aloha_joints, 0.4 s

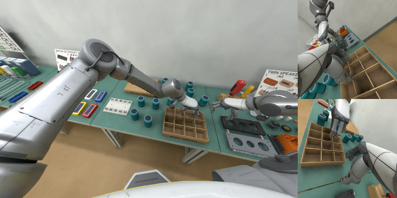R joints 22 117 -62 133 95 -8 -12, 402 -482 152, 0 0 -100, 82 57 0, 67, tips 12 9 134, 25 92 135, 7 93 135, -11 43 71. L joints 102 6 -116 81 -3 16 95, 433 -299 137, -3 -11 -99, 31 94 -12, 47, tips 13 -18 134, 26 -82 135, 7 -81 135, -11 -44 70. Torso joints 740. Base. Camera 133 -15 657, 66 -9 -74, -14 -99 0
[1.772, 0.101, -2.020, 1.422, -0.052, 0.277, 1.652, 0.45, 0.013, -0.018, 0.134, 0.026, -0.082, 0.135, 0.007, -0.081, 0.135, -0.011, -0.044, 0.070, 0.392, 2.042, -1.083, 2.328, 1.664, -0.142, -0.214, 0.65, 0.012, 0.009, 0.134, 0.025, 0.092, 0.135, 0.007, 0.093, 0.135, -0.011, 0.043, 0.071, 0.740, 0.000, 0.000, 0.000]

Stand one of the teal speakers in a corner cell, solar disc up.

[1.772, 0.101, -2.020, 1.424, -0.051, 0.278, 1.653, 0.65, 0.012, -0.008, 0.134, 0.026, -0.093, 0.135, 0.007, -0.092, 0.135, -0.011, -0.044, 0.070, 0.392, 2.043, -1.083, 2.328, 1.662, -0.141, -0.213, 0.65, 0.012, 0.009, 0.134, 0.025, 0.092, 0.135, 0.007, 0.093, 0.135, -0.011, 0.043, 0.071, 0.740, 0.000, 0.000, 0.000]
